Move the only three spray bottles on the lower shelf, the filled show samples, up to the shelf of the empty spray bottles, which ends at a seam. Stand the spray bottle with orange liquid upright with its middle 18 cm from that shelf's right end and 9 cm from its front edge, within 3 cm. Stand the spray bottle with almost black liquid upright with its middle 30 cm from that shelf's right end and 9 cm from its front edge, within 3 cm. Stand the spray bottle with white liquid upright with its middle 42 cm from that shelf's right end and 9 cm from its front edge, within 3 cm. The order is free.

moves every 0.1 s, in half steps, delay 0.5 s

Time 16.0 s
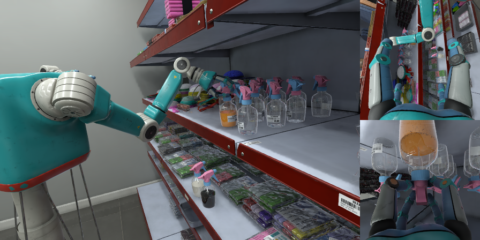C513 R546525459582553477555440557036t500479619i523500621m500529622r482500622e458549450 L385503496585537462448542426126t500573623i573500623m500427623r427500623e311550515

Rt500475502i497500500
R495518504t500466500i506500500m500507500r493500500
R487518506t500464499
R473520508t500463498i507500500m500507500r493500500
R456526514t500461495i506500500m500507500r493500500
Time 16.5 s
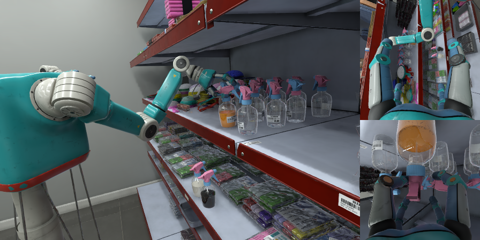C513 R546523459582552476555439558058t500467621i540500623m500538623r462500623e458548450 L385503496585537462448542426126t500573623i573500623m500427623r427500623e311550515

R443530516t500461494i506500500m500506500r494500500 L505498502
R440536513t500464492i506500500m500506500r494500500
R433520499t500494499
R409506481t500519506
R396510472t500525507
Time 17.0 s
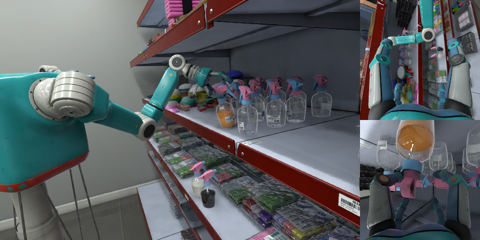C513 R537521461582552476555440559086t500447622i547500623m500547623r453500623e455549451 L384503496585537462448542426126t500573623i573500623m500427623r427500623e311550515

R401522470t500519503e450548466
R420538476e484560443
R439556483e499564432
R456572486e494562427
R473588491e490558423
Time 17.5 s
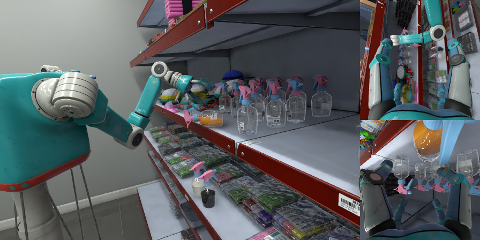C513 R517527459582553477555440558099t500438623i552500623m500551623r449500623e438558449 L385503496585537462448542426126t500573623i573500623m500427623r427500623e311550515

R489594496e492552422
R497594499e486540429
R499586498501490502500e474534432
R496576497500476500500e469534426
R496570495500468500500
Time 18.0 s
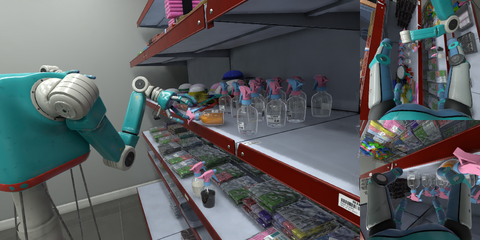C513 R502545454582553476556440557090t500448623i552500623m500551623r448500623e434574431 L385503497585537462448542426126t500573623i573500623m500427623r427500623e311550515

R497568495500464500500
R500570496501464497500
R498570496501464497500
R498570496500464500500
R498570496500464500500
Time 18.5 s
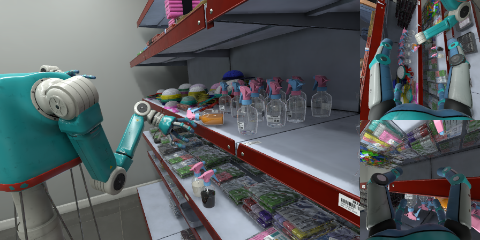C513 R501571454584553491545440567090t500448623i552500623m500552623r448500623e428584411 L385503496585537462448542426126t500573623i573500623m500427623r427500623e311550515

R498568496500464500500
R498568496500464500500
R498566496500466500500
R498564496500466500500
R499552498500472500500e530488441
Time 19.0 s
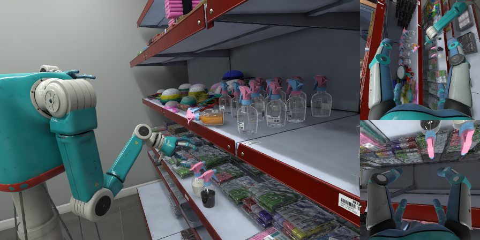C513 R501589454584552517522440576090t500448623i552500623m500552623r448500623e424588386 L385503496585537462448542426126t500573623i573500623m500427623r427500623e311550515

R499534498500480500500
R500518500500490500500
R500506500500496500500
hold
hold
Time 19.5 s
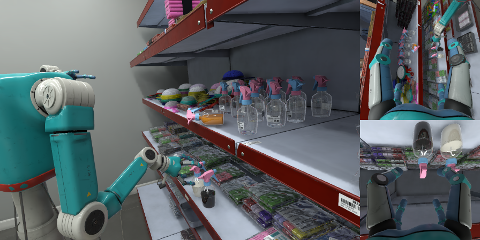C513 R500607453575552541498439580090t500448623i552500623m500552623r448500623e429586366 L385503496585537462448542426126t500573623i573500623m500427623r427500623e311550515

hold
hold
R500498500
hold
hold
R506502504t500501500i499500500m500499500r501500500
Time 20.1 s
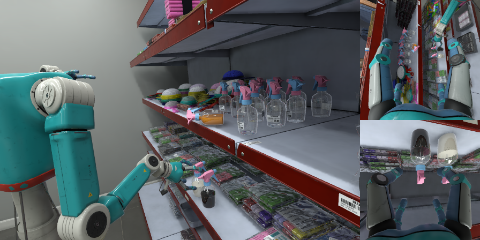C513 R500610454572552545494439579090t500448623i552500623m500552623r448500623e431585364 L385503497585537462448542426126t500573623i573500623m500427623r427500623e311550515

R516506510t500503500i494500500m500494500r506500500
R528510517t500502500i497500500m500497500r503500500
R538514524t500502500i497500500m500497500r504500500
R543518526t500508500i489500499m500489499r511500499
R543520526t500503500i496500500m500495500r505500500
R542520527t500503500i497500500m500497500
R541516525t500503500i496500500m500496500r504500500
R529512519t500509499i487500498m500488498r513500498
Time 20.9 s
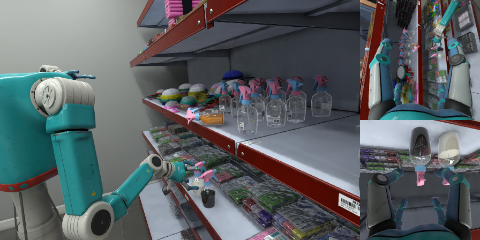C513 R505612457572552545494439579085t500450623i548500623m500548623r452500623e435586368 L385503496585537462448542426126t500573623i573500623m500427623r427500623e311550515

R519508511t500502500i497500500m500497500r503500500
R509502505t500500501i503500500m500504500r496500500
Rt500498501r493500501
hold
Rt500505499i495500500m500495500r505500500
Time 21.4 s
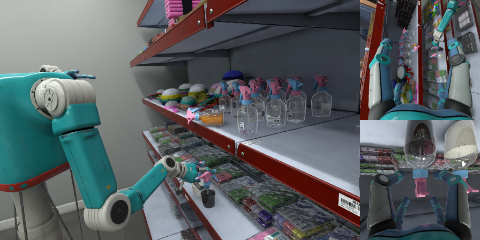C513 R516617464573552545494439579070t500457623i541500623m500540623r460500623e444586376 L385503497585537462448542426126t500573623i573500623m500427623r427500623e311550515

Ri495500500m500495500r505500500
Rt500505500i495500500r505500500
Rt500504500i495500500m500495500r505500500
Rt500504500i495500500r505500500
Rt500505500i495500500m500495500r505500500
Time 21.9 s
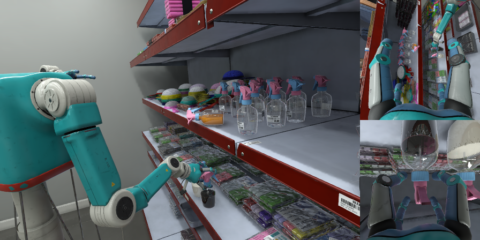C513 R518618465572552545495439579068t500459623i540500623m500540623r460500623e445586377 L385503497585537462448542426126t500573623i573500623m500427623r427500623e311550515

Rt500505500i495500500m500496500r505500500
Rt500504500i495500500m500496500r505500500
Rt500505500i495500500m500496500r505500500
Rt500499500i501500500m500496500r505500500
Rt500499500m500496500r505500500
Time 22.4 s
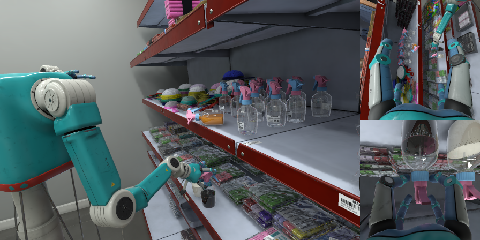C513 R518618465572552545495439579051t500468623i532500623m500532623r468500623e445586377 L385503497585537462448542426126t500573623i573500623m500427623r427500623e311550515

Rm500496500r505500500
Rm500496500r505500500
Rm500496500r500500499
Rm500496501r499500500
Rm500496500
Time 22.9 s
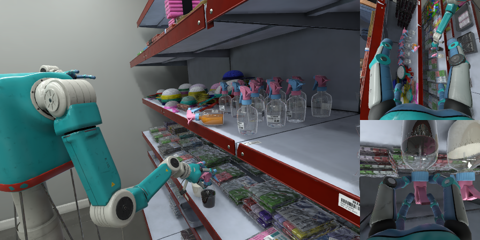C513 R518618465572552545495439579044t500469623i531500623m500527623r475500623e445586377 L385503497585537462448542426126t500573623i573500623m500427623r427500623e311550515

Rm500495500
Rm500494500
Rm500495500
Rt500501500i499500500m500499500r502500500
Rt500507498i490500497m500491495r510500496
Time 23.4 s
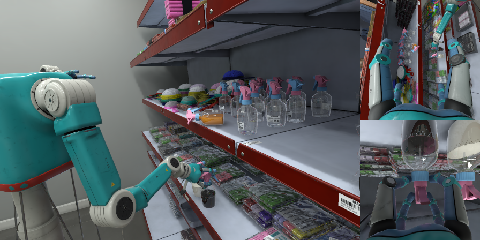C513 R518618465572552545495439579039t500469623i531500623m500522623r475500623e445586377 L385503497585537462448542426126t500573623i573500623m500427623r427500623e311550515

Rt500513496i481500494m500483491r519500492
R499496498t500516493i477500490m500478486r523500488
R499488498t500515494i479500491m500479488
R499478498
R497464499i483500493m500481489
R492452497t500512495i491500497m500484492r517500492
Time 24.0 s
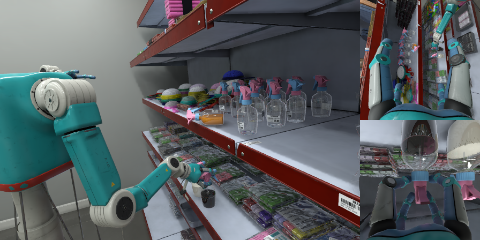C513 R518618465572552545495439579031t500472623i528500623m500517623r478500623e445586377 L385503497585537462448542426126t500573623i573500623m500427623r427500623e311550515

R483446493t500514494i489500496m499482490r520500490
R478448491t500515494i487500495m499481489
R480460492m499481489
R487474495m499481489
R492486497m498481489r521500489
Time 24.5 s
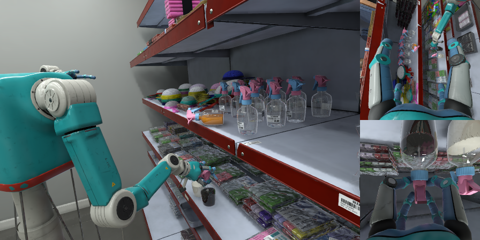C513 R517612465572552545495439579030t500472623i523500621m500516622r479500622e446586376 L385503497585537462448542426126t500573623i573500623m500427623r427500623e311550515

Rm498481489
Rm498481490
Rm498481490
R497496499i488500495m498481490
R492490497m497481489
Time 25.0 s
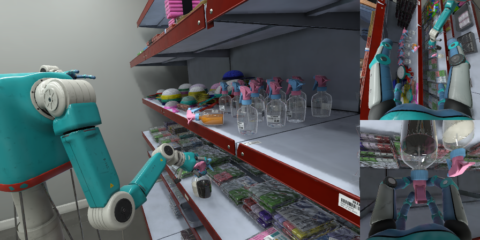C513 R513603463572552545495439579030t500472622i523500621m500516622r479500622e444586374 L385503497585537462448542426126t500573623i573500623m500427623r427500623e311550515

R482482495500504500500m497481489
R466470494500510500500m497481489
R450458493500512500500m497481489
R438442490500516500500m496481489
R431426491500520500500m496481489
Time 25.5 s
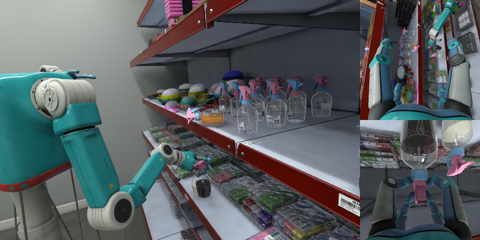C513 R513603463572552545495439579030t500472622i523500621m500516622r479500622e444586374 L385503497585537462448542426126t500573623i573500623m500427623r427500623e311550515

R442412499501522502500m496481489e463506558
R459402506501524502500m496481489e483502579
R476398514500522500500m496481489
R484396519500520500500m496481489
R490394520500522500500m495481489
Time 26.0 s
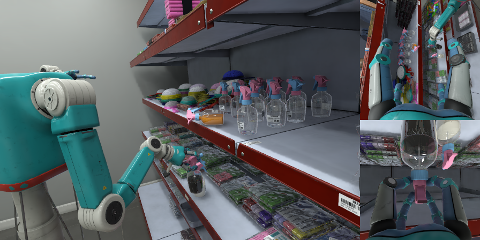C513 R501592461577552537503440580030t500472622i523500621m500516622r479500622e432588379 L385503497585537462448542426126t500573623i573500623m500427623r427500623e311550515

R493394519500522500500t499516493m495481489e496466626
R496394520501518502500i489500496m495481490e497454623
R497394521501516502500m495481490
R502392519500510500500t500513495i484500493m500480489e521440603
R508392516i484500492e519436595
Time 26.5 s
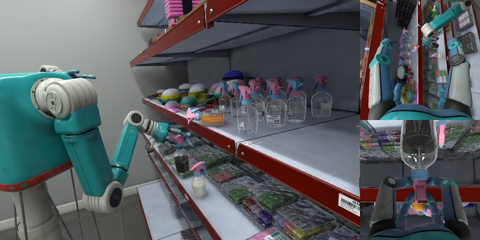C513 R492566465582553521519440577030t500472622i523500621m500516622r479500622e432585406 L385503497585537462448542426126t500573623i573500623m500427623r427500623e311550515

R510396517e513430587
R516402519e509426580
R530418521e504432564
R546440522499502498500e507442548
R565466524e518460529
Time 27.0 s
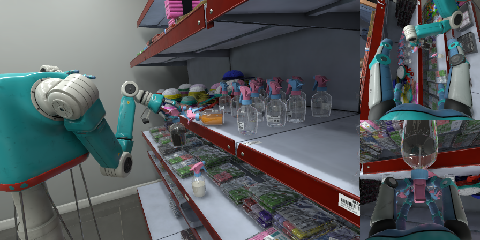C513 R493534471584553509530440574026t500476621i523500622m500515622r479500622e434570437 L385503497585537462448542426126t500573623i573500623m500427623r427500623e311550515

R580486528e536474514
R591500532
R593508533
R587514529
R576516524
